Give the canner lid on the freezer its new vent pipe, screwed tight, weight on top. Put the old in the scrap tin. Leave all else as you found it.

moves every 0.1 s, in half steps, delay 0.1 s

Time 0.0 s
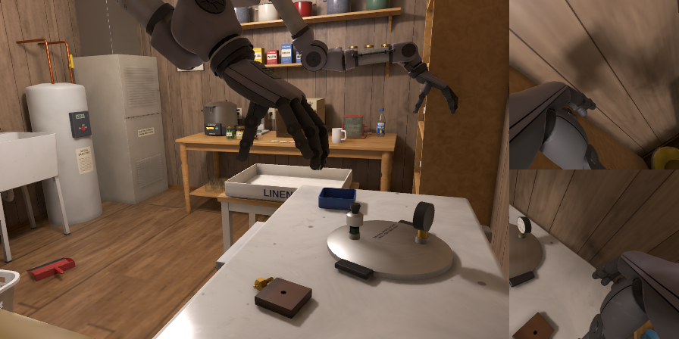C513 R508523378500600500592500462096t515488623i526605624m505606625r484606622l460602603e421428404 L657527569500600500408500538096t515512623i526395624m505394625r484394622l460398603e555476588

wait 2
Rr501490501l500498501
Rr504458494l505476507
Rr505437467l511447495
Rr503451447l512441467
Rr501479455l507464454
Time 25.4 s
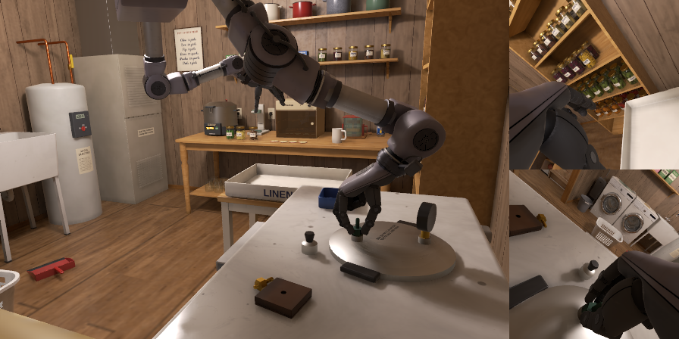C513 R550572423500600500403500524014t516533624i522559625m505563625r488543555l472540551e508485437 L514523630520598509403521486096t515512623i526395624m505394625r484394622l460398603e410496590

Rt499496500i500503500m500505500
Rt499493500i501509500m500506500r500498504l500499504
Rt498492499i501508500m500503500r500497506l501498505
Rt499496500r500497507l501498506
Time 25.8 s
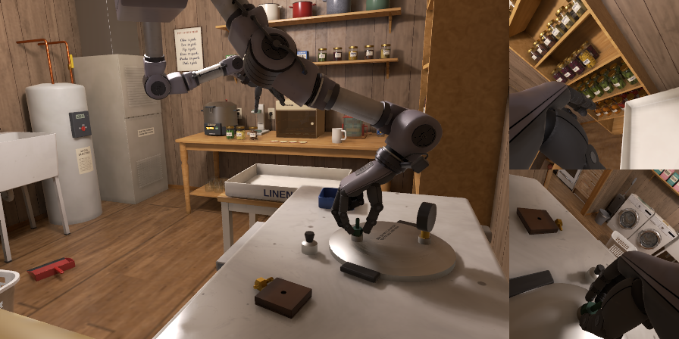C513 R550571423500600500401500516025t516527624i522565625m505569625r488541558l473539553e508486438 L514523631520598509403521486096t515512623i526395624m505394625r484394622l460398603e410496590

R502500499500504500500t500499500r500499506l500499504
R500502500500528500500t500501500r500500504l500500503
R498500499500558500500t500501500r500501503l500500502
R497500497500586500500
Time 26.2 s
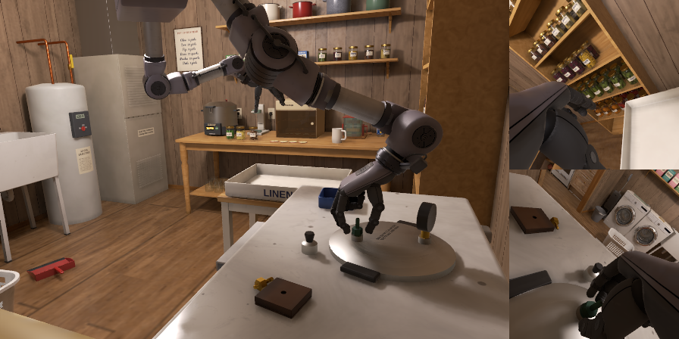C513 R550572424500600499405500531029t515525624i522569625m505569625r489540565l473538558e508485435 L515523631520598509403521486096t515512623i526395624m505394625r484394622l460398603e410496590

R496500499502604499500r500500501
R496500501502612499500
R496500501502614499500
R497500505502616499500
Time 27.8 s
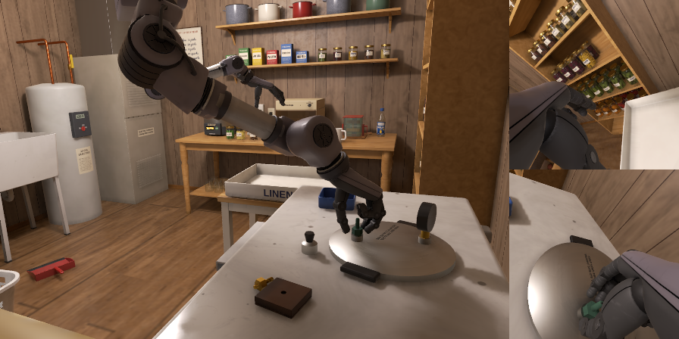C513 R550572425499600501600501503028t515525624i522569625m505569625r489540566l473537559e455487414 L514523631520598509403521486096t515512623i526395624m505394625r484394622l460398603e410496590

R504500501498592499500
R504500501498606499500
R504500501498614501500
R505500496498616501500
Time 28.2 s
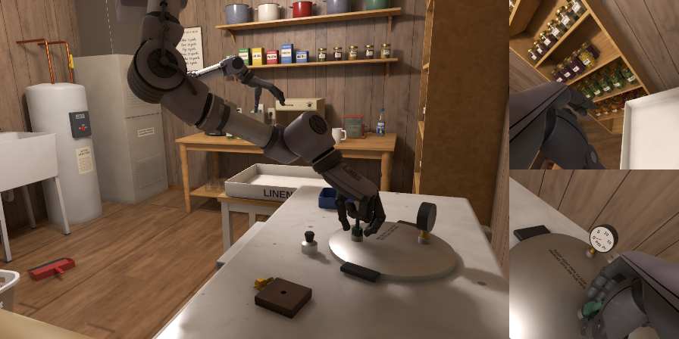C513 R551572425500600501578501437028t515525624i522569625m505569625r489540566l473537559e458495429 L514523631520598509403521486096t515512623i526395624m505394625r484394622l460398603e410496590

R505500496498616501500
R501500498498616501500
R501498498499616502500
R501498498499616502500m500499500
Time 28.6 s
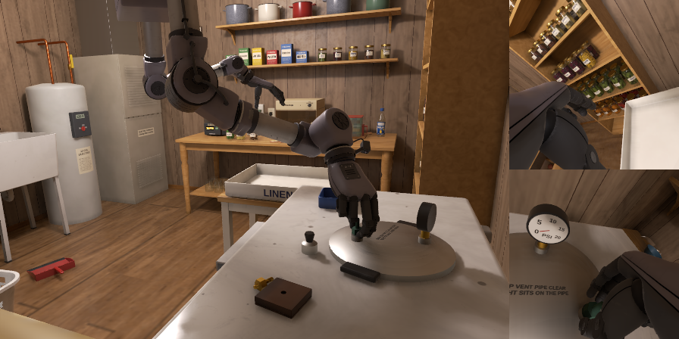C513 R551572424501600501502501400028t515525624i522569625m505569625r489540566l473537559e475498442 L514523631520598509403521486096t515512623i526395624m505394625r484394622l460398603e410496590

R501498498499614502500t500504500i500496500m500496500
R499498496501614504500t500505500i500495500m500495500
R499498496501598504500i500495500m500495500
R497498497499578502500t500504500i500495500m500495500
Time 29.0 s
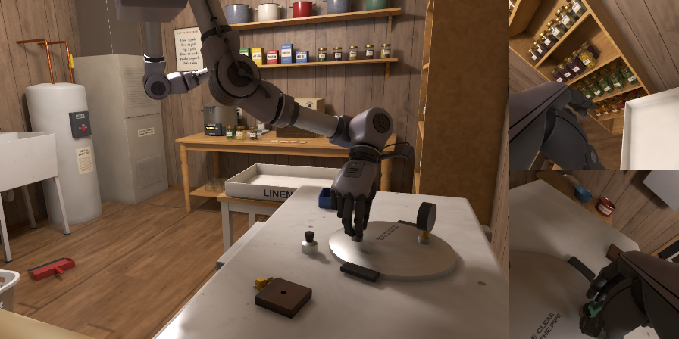C513 R551572423501600500427501432021t515529624i522565625m505564625r489540566l473537559e496493445 L515523631520598509403521486096t515512623i526395624m505394625r484394622l460398603e410496590

R498498501501546502500t500504500i500495500m500499500
R500498500501520502500t500504500i500495500
Rt500504500i500495500
Rt500499500i500495500
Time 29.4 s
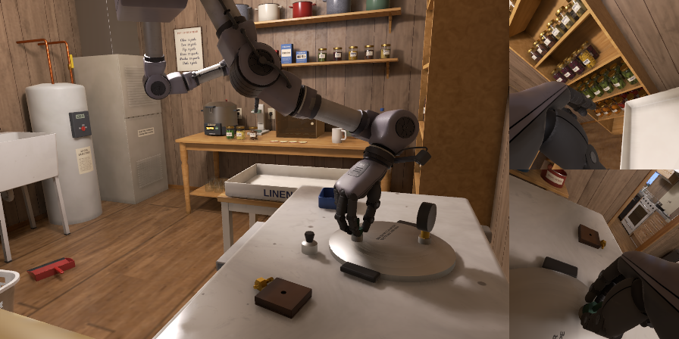C513 R551572423500600500410500456014t515532625i521559626m505564626r489540566l473537559e500491444 L515523631520598509403521486096t515512623i526395624m505394625r484394622l460398603e410496590

Rt500503499i500498499m500497499
R501502502500478500500t501508497i500497498m500495498r500500498l500500499
R501502502500448500500t501512497i500496498m500494498r500500497l500500497
R501500504500418500500r500500497
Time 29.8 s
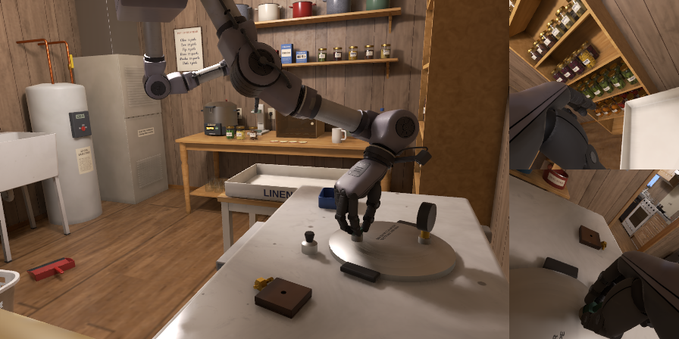C513 R551572423500600500416500446011t515534624i521558625m505562625r489540565l473538559e497493445 L515523630520598509403521486096t515512623i526395624m505394625r484394622l460398603e410496590

R501500504500396500500t500511497i500495498r500500497l500500498
R499500504499388498500t500512496i500494498m500494497r500500497l500500498
R499500502499388498500t500513496i499493498m500493497r500500497l500500498
R499500502499386498500r500500497l500500498
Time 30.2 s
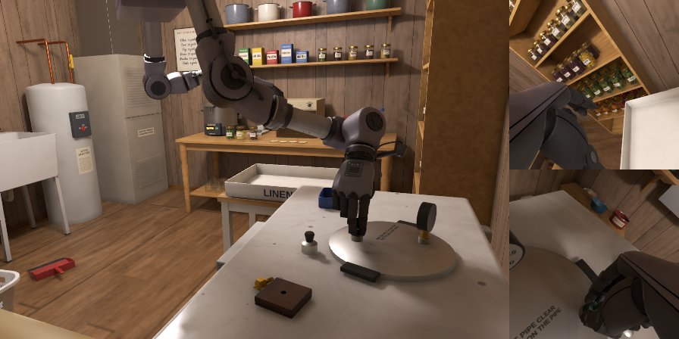C513 R552572424500600500477500403010t516535624i521558625m505562625r489540561l473538555e477498443 L515523631520598509403521486096t515512623i526395624m505394625r484394622l460398603e410496590

R497500503499386498500r500501497l500501498
R496500501499386498500i500494498l500501498
R496500501499386498500
R494500500500386500500r500501498l500501498
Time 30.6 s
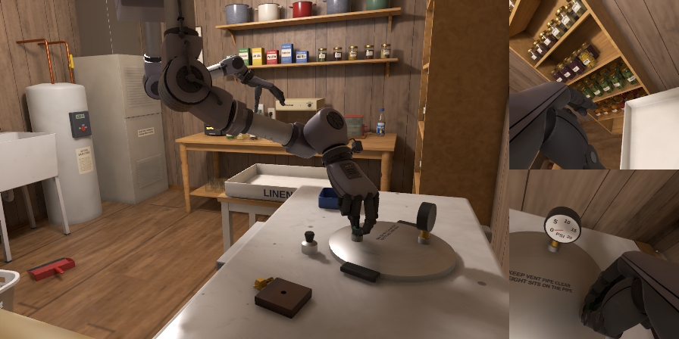C513 R551572425500600500559500419010t515534624i521557625m505562625r488541558l473538553e459495430 L514523631520598509403521486096t515512623i526395624m505394625r484394622l460398603e410496590

R493500498500386500500
R495500497501398498500
R495500497501410498500
R497500497500420500500
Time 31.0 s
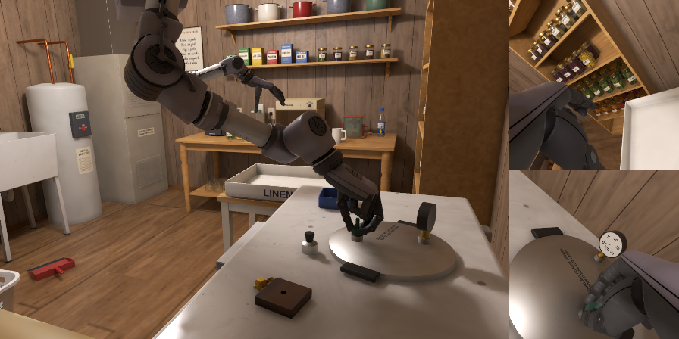C513 R550572425500600500599500486010t516534624i521557625m505562625r488542556l472539551e454488415 L514523631520598509403521486096t515512623i526395624m505394625r484394622l460398603e410496590

R498500494500424500500
R498500494502426499500
R498500494500430500500
R498500494500428500500
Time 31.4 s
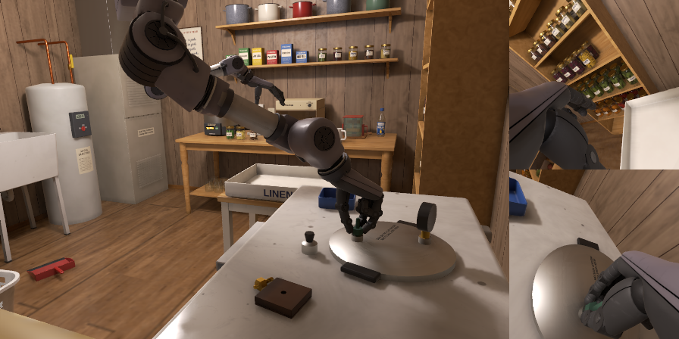C513 R550572425500600500591500541010t516534624i521557625m505562625r488542556l472539551e461480404 L514523631520598509403521486096t515512623i526395624m505394625r484394622l460398603e410496590

R498500494500428500500
R499500496501426502500t499513496r500501500l500501500
R501500496501416502500
R501500496501400502500
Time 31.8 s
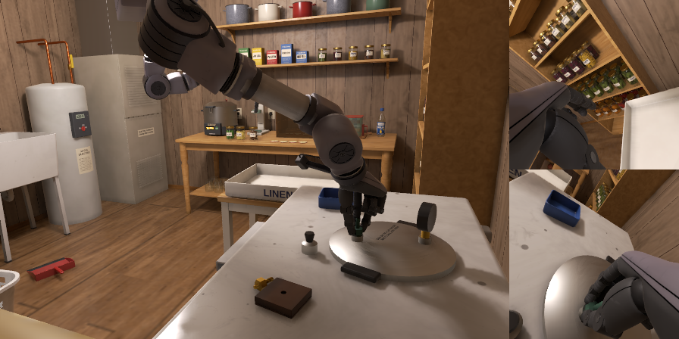C513 R549572424500600499556501583010t515535624i521557625m505562625r488542556l472540551e474476401 L514523631520598509403521486096t515512623i526395624m505394625r484394622l460398603e410496590

R503500495502390499500
R503500495502386499500
R505500496501384502500
R506500498499384502500
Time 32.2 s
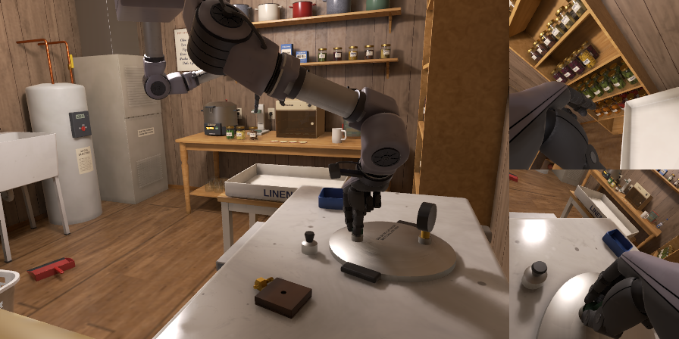C513 R549572423501600500478500598010t515535624i521557625m505562625r488543556l472540551e494481414 L514523630520598509403521486096t515512623i526395624m505394625r484394622l460398603e410496590

R506500500498384501500t499506498i500497499m500496499
R504500501498384501500t501500500i500499500m500499500
R505498503499398502500t500499500i500501500m500501500
R505498503499416502500
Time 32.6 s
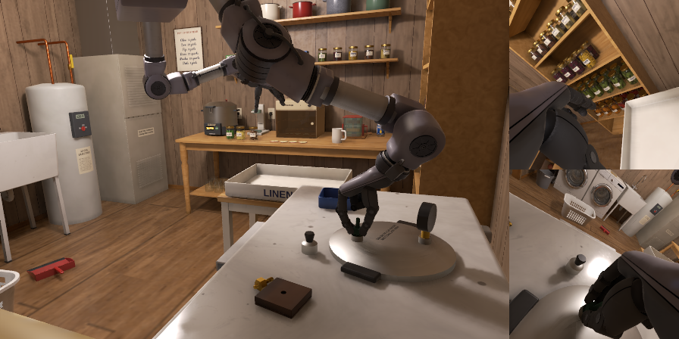C513 R550572422501600501412501548012t516533624i521558625m505563625r488543556l472540551e507484433 L515523630520598509403521486096t515512623i526395624m505394625r484394622l460398603e410496590

R503500503498446501500t499500500i500501500m500501500
R501500502498474501500t499499500i500501500m500501500
R501500502t499495500i500504500m500505500
Rt499492499i501510499m500507500r500498505l500499504
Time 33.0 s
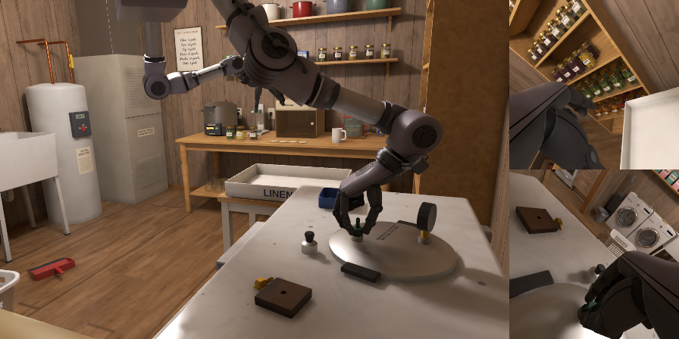C513 R550572423500600500401500517016t516532625i522560626m505564625r488543556l472540551e508486438 L514523630520598509403521486096t515512623i526395624m505394625r484394622l460398603e410496590

Rt499492500i501508500m500505500r500499505
R500500500498510501500t500497500m500501500r500499505l500499505
R498500501500536500500i500501500m500499500r500499505l500499504
R498500499500566500500r500499505l500499504
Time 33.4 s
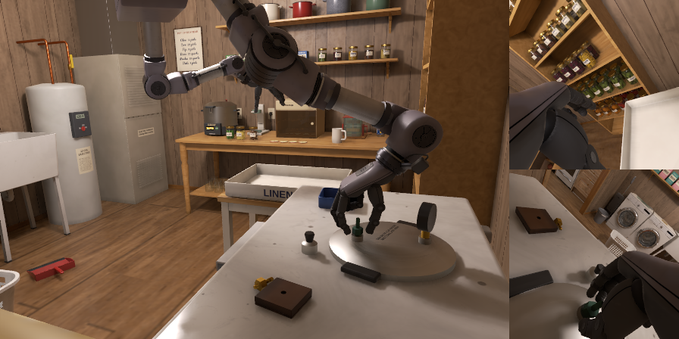C513 R550572423500600500403500523030t515524624i522569626m505570625r489541562l473539556e508485436 L514523631520598509403521486096t515512623i526395624m505394625r484394622l460398603e410496590

R495500497500594500500m500499500
R496500499500610500500l500499501
R496500501502612499500
R497498503501614498500
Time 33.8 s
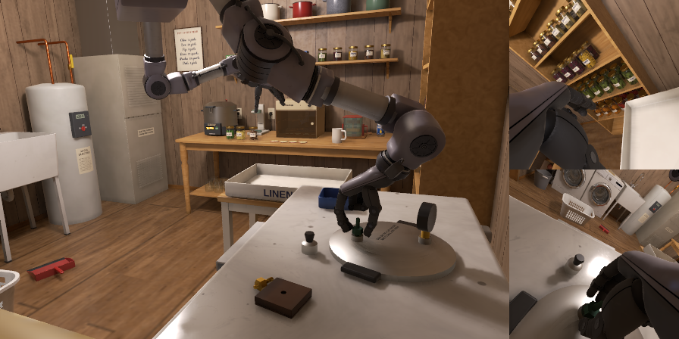C513 R550572423500600498441501580029t515525624i522569625m505568625r489540566l473538559e499483420 L515523631520598509403521486096t515512623i526395624m505394625r484394622l460398603e410496590

R497498505501616498500
R497498505504616499500
R499500504503612497500
R499500504501610498500
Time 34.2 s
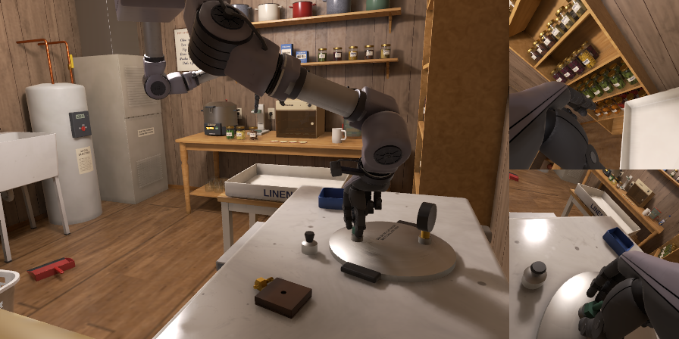C513 R550572424499600498510502599029t515525624i522569625m505568625r489540566l473537559e484479406 L514523630520598509403521486096t515512623i526395624m505394625r484394622l460398603e410496590

R499500504501592498500
R501498504503578497500
R501498504501574498500
R501500504499574498500
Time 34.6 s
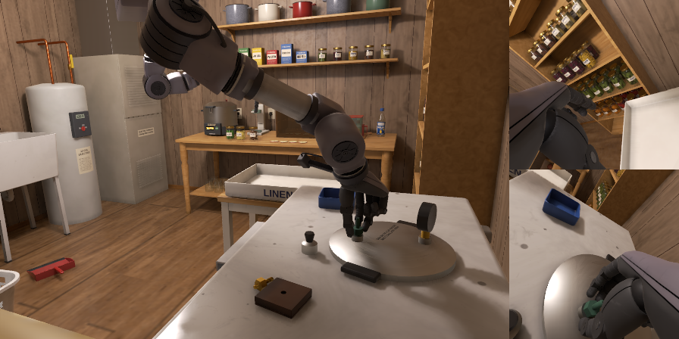C513 R550572424498600499578502563029t515525624i522569625m505568625r489540566l473537559e464478402 L515523631520598509403521486096t515512623i526395624m505394625r484394622l460398603e410496590

R502500506501572496500
R504498505501572496500
R503500503499576498500
R503502503498580499500
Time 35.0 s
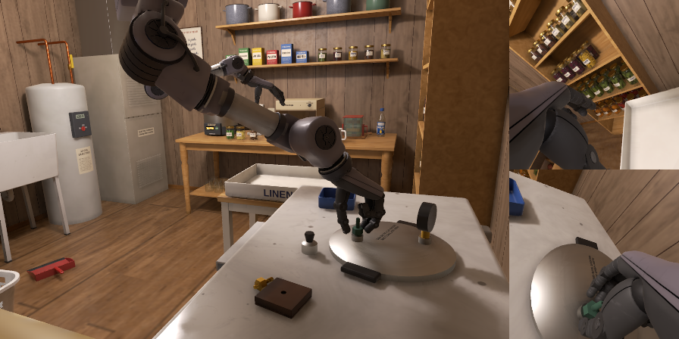C513 R550572425499600500599501514029t515525624i522569625m505568625r489540566l473537559e455486412 L514523631520598509403521486096t515512623i526395624m505394625r484394622l460398603e410496590

R503500503498588499500
R504500501499598498500
R506500498499610498500
R506500498498614499500
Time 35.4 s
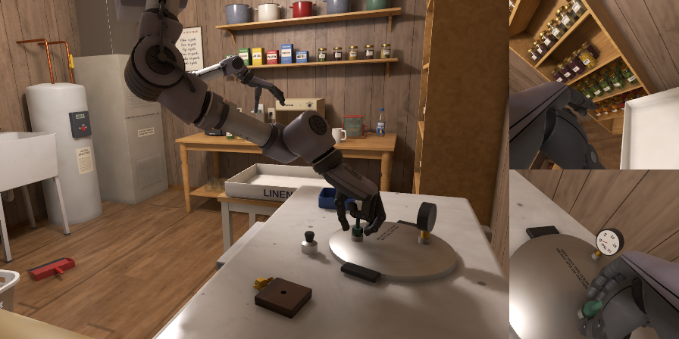C513 R551572425499600500585501447029t515525624i522569625m505568625r489540566l473537559e457494426 L514523631520598509403521486096t515512623i526395624m505394625r484394622l460398603e410496590

R504500499498614501500
R501500498498614501500
R503498497498616501500
R501498498498616501500
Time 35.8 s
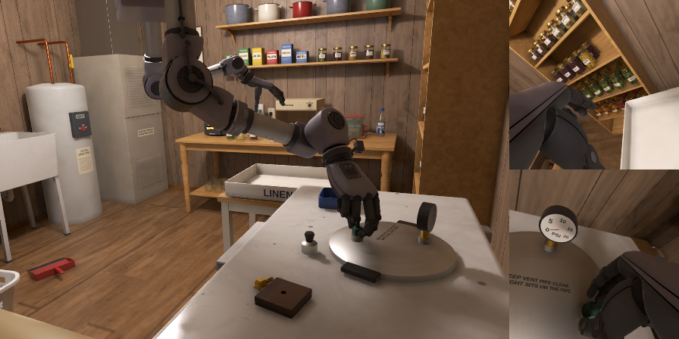C513 R551572424500600500516500401029t515525624i522569625m505568625r489540566l473537559e472498441 L514523631520598509403521486096t515512623i526395624m505394625r484394622l460398603e410496590

R501498498499614502500t500502500i500499500m500498500
R499500496499614502500t500505500i500496500m500495500
R499498496499608502500m500495500
R497498497501590502500t500505500i500496500m500495500
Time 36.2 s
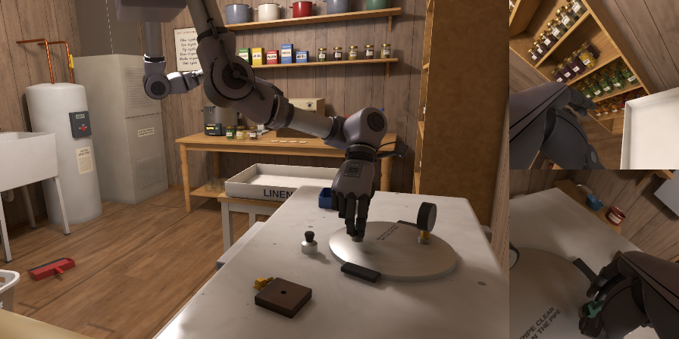C513 R552572423501600499436500423023t515528624i522566625m505565625r489540566l473537559e493495445 L515523631520598509403521486096t515512623i526395624m505394625r484394622l460398603e410496590

R498498499501568502500t500504500i500496500m500495500
R498498501501534502500t500504500i500496500m500499500
Rt500504500i500495500
R500500500500502500500t500499500i500495500
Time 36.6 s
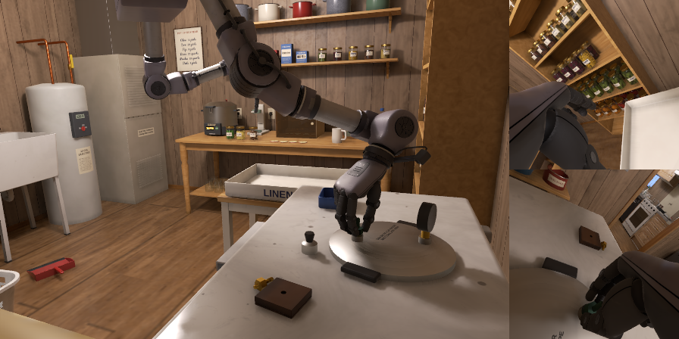C513 R551572423500600499411500455015t515532625i522562625m505563626r489540566l473537559e500491444 L515523631520598509403521486096t515512623i526395624m505394625r484394622l460398603e410496590

R500500500i500495500m500500499
Rt500506498i500499499m500496498
R501500502500492500500t501511497i500497498m500494498r500500498l500501498
R502500501500466500500t500509498i500498499m500496499r500500497l500500497
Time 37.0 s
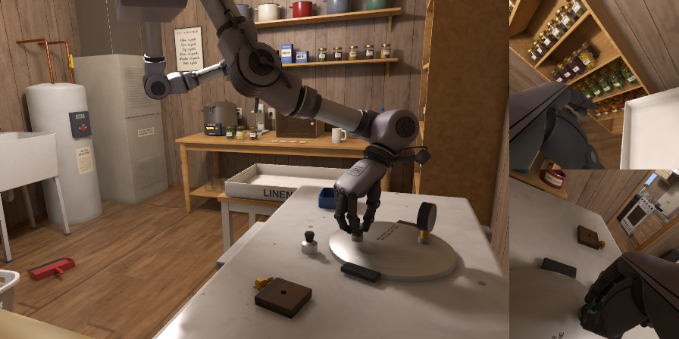C513 R551572423500600499411500455013t515532624i522559625m505562625r489540566l473537559e500492445 L514523631520598509403521486096t515512623i526395624m505394625r484394622l460398603e410496590

R501500502500436500500t500508498i500497499m500495499r500500497
R501500502500412500500t500509498i500496499m500494498r500500497l500500498
R501500504500394500500t500510497i500495498r500500497l500500498
R501500504500386500500t500512496m500493497r500500497l500500498
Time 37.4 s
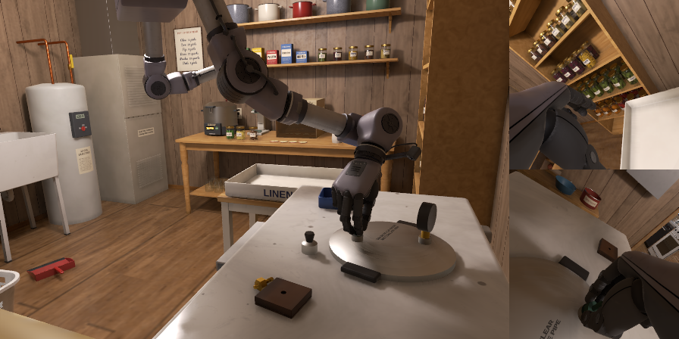C513 R552572423500600500446500416011t516534624i521559625m505562626r489540562l473538556e486497445 L515523631520598509403521486096t515512623i526395624m505394625r484394622l460398603e410496590

R499500504500388500500t500513496i500494498m500492497r500501497l500500498
R499500502500386500500r500501497l500501498
R499500502499384498500t500513496r500501497l500501498
R497500503501386498500r500501498l500501498
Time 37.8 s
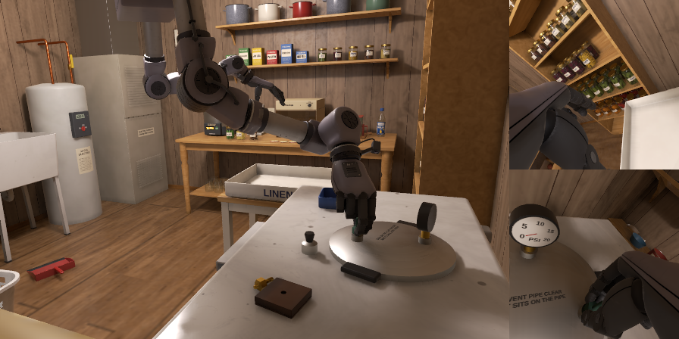C513 R552572424499600499528500404011t516534624i521558625m505562625r488541558l473538553e465498437 L514523631520598509403521486096t515512623i526395624m505394625r484394622l460398603e410496590

R496500501502384499500
R496500501502384499500
R496500501502388499500r500501499l500501499
R496500499501402498500
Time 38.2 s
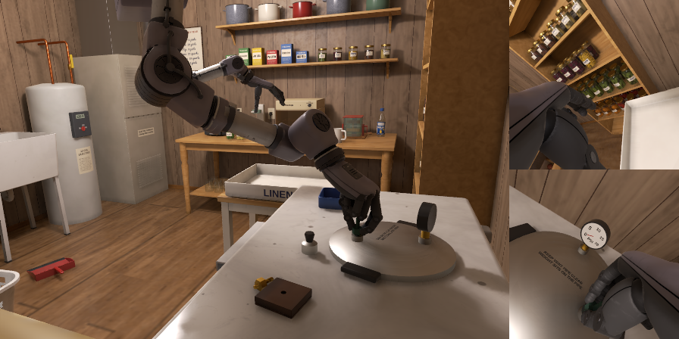C513 R551572425499600499587501450011t516534624i521558625m505561625r488542556l473539552e455493424 L514523631520598509403521486096t515512623i526395624m505394625r484394622l460398603e410496590

R496500499501412498500
R498500499502420499500
R497500497502426501500
R499500496501428502500
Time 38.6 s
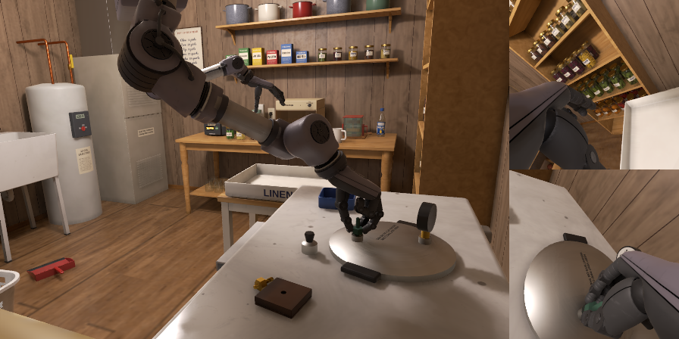C513 R550572425500600499598500522010t516534624i521558625m505562625r488543555l472540551e457483408 L514523631520598509403521486096t515512623i526395624m505394625r484394622l460398603e410496590

R499500496501428502500
R499500496501428502500
R499500496501428502500
R499500496502424501500
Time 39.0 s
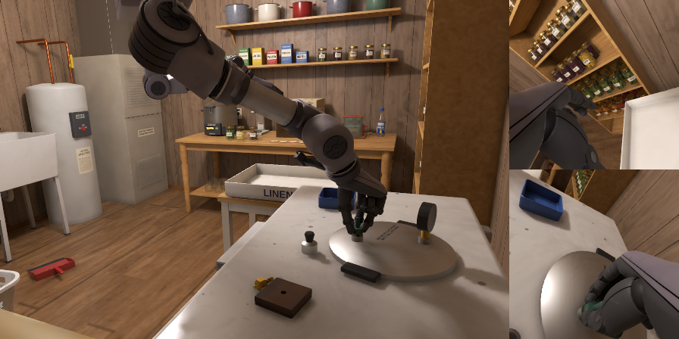C513 R550572424500600498572501569010t516534624i521558625m505561625r488543555l472540551e469476400 L514523631520598509403521486096t515512623i526395624m505394625r484394622l460398603e410496590

R499500496502408501500
R501500496501394502500i500496498m500492496l500501500
R501500496501386502500
R503500495501386502500
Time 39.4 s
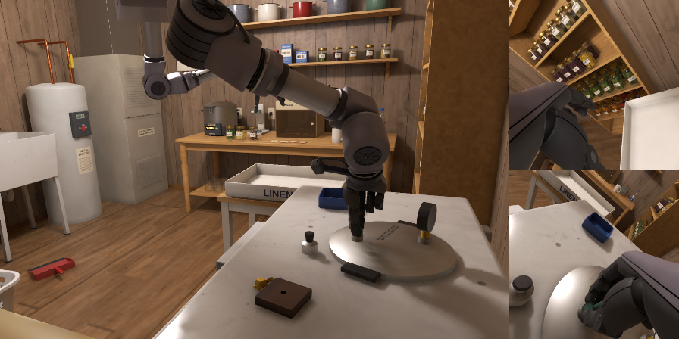C513 R549572424501600499510501599010t516534624i521558624m505561625r488543555l472540551e486479407 L514523631520598509403521486096t515512623i526395624m505394625r484394622l460398603e410496590

R503500497499384504500
R504498499499386504500t499510497i500496499m500493497
R504498499499386502500t500503499i500499500m500498499
R504498501497388503500t500499500i500501500m500501500
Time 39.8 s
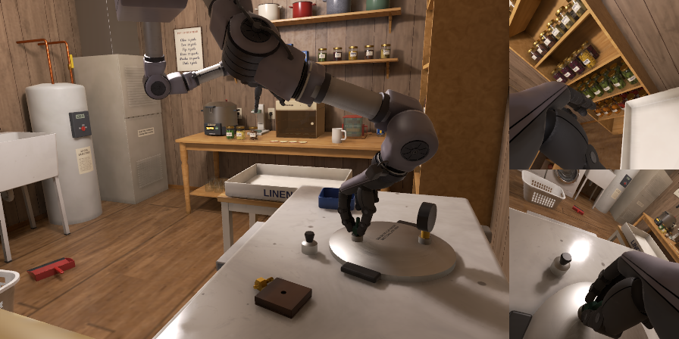C513 R550571423501600500431500573011t516535624i522559624m505562625r488543555l472541551e504483427 L515523631520598509403521486096t515512623i526395624m505394625r484394622l460398603e410496590

R502498501497406503500
R502498501497428503500t500499500i500501500
R500500500497460503500t499499500m500501500
R501500502t499497500i500503500m500503500
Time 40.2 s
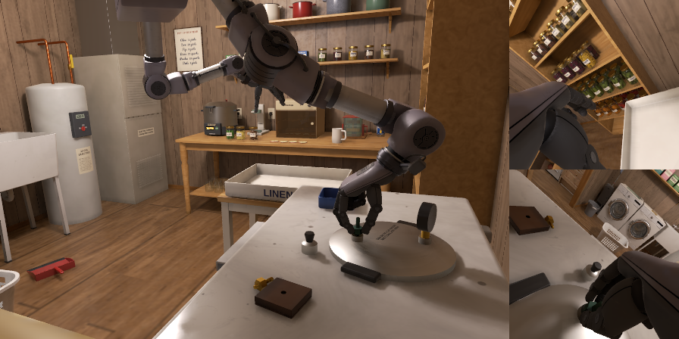C513 R550571423500600500402500518014t517533624i522561625m505563625r488543555l472541551e508485438 L514523631520598509403521486096t515512623i526395624m505394625r484394622l460398603e410496590

Rt499492500i501507500m500506500r500499503l500499502
R500500500500500500500t498492499i501507500r500497506l501498505
Rt499495500i500504501m500502500r500497507l501497505
Rt499499500r500499506l500498505
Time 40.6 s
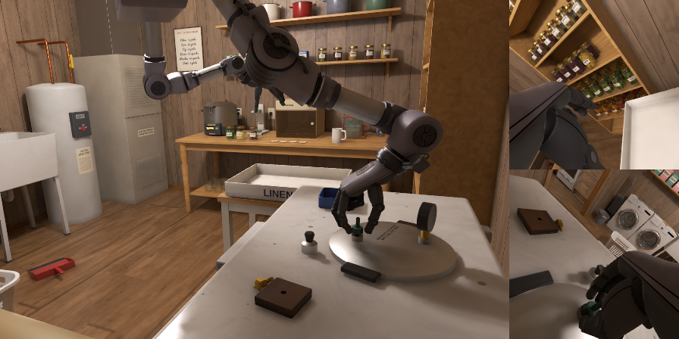C513 R550571423500600500401500516028t515525624i522567625m505569625r488541560l473539554e508485438 L514523631520598509403521486096t515512623i526395624m505394625r484394622l460398603e410496590

R500498500500506500500r500500504l500499504
R498500501500532500500t500501500r500500503
R498500499500562500500i500501500
R498500499500588500500
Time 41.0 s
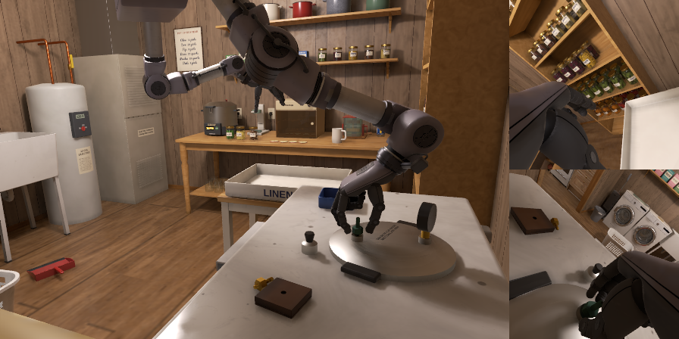C513 R550571423500600500405500532028t515525624i522568626m505568625r489540565l473537559e508484434 L514523631520598509403521486096t515512623i526395624m505394625r484394622l460398603e410496590

R496500499500606500500
R494500502502614499500
R497500503502614499500
R497498503502614499500
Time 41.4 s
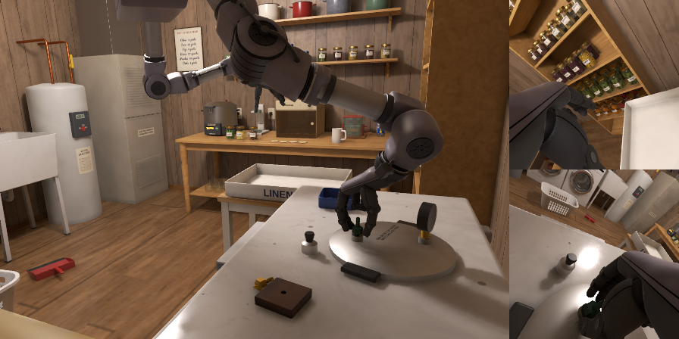C513 R550572423500600499455501589029t515525624i522569626m505568625r489540566l473537559e495482416 L514523630520598509403521486096t515512623i526395624m505394625r484394622l460398603e410496590

R497498505501616498500
R497500505503614497500
R499500504503608497500
R499500502501596498500
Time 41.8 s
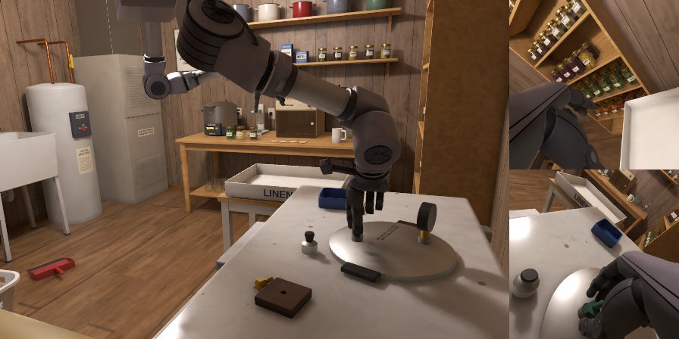C513 R549572424499600499537502593029t515525624i522569626m505568625r489540566l473537559e476476401 L514523631520598509403521486096t515512623i526395624m505394625r484394622l460398603e410496590

R499500504501582498500
R502500506501572498500
R503498503501570498500
R503498503501572496500
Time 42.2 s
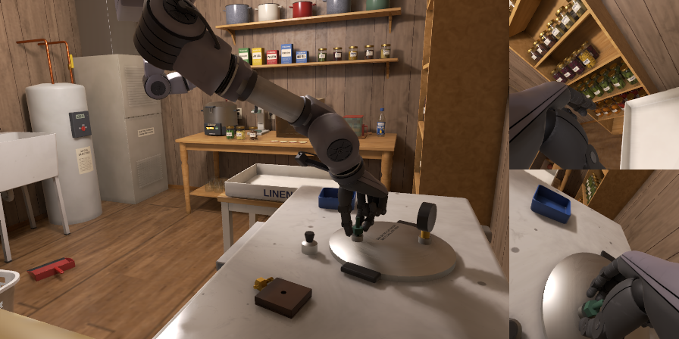C513 R550572424499600500583501555029t515525624i522569626m505568625r489540566l473537559e462479403 L515523631520598509403521486096t515512623i526395624m505394625r484394622l460398603e410496590

R503498503499572496500
R501500504499576498500
R503502503499580498500
R503502503499584498500
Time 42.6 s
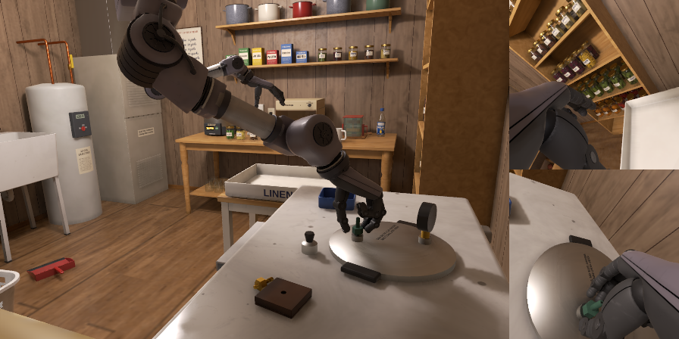C513 R550571424499600500600501503029t515525624i522569626m505568625r489540566l473537559e454486413 L514523631520598509403521486096t515512623i526395624m505394625r484394622l460398603e410496590

R505500503498596499500
R506500500498608499500
R506500500499612498500
R503500497500616500500
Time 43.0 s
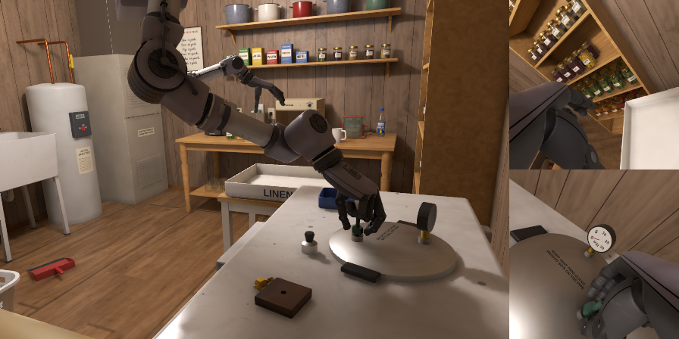C513 R551572424500600501576500435029t515525624i522569626m505568625r489540566l473537559e458495429 L514523631520598509403521486096t515512623i526395624m505394625r484394622l460398603e410496590

R503498497498616501500
R501498498498616501500
R502500499499614502500
R501498498499614502500t500501500i500498500m500499500
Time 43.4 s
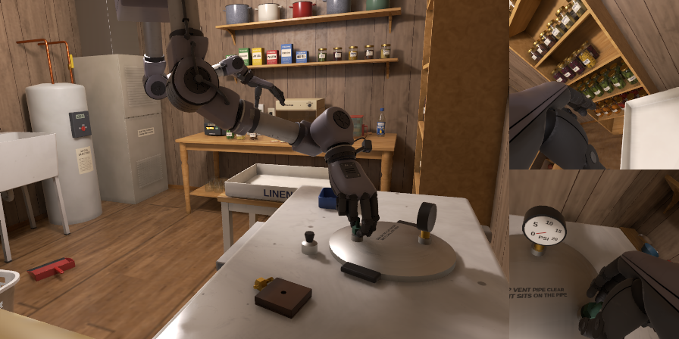C513 R551572424501600501501501400029t515525624i522569626m505568625r489540566l473537559e475498442 L515523631520598509403521486096t515512623i526395624m505394625r484394622l460398603e410496590

R501498498499616502500t500505500i500495500m500496500
R499498496501612502500i499494500m500495500
R497498497501598502500t500505500i499494500m500495500
R497496497499576502500t500504500i499494500m500495500
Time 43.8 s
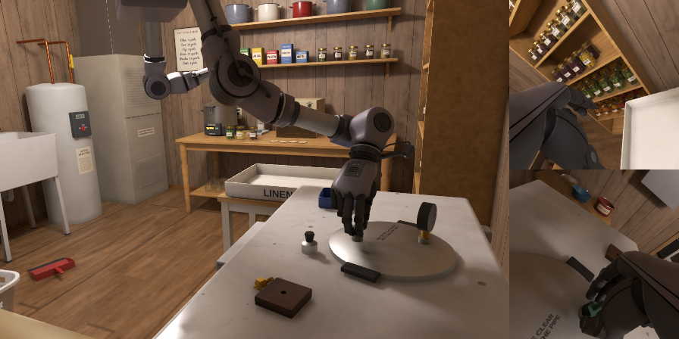C513 R551572423502600500426501433019t515529624i522563626m505564625r489540566l473537559e495494444 L514523631520598509403521486096t515512623i526395624m505394625r484394622l460398603e410496590

R498498499501544502500t500504500i499494500m500495500
R500498500501518502500t500499500i499494500m500501500
Rt500499500i499493500
Rt500502499i500496499m500498499
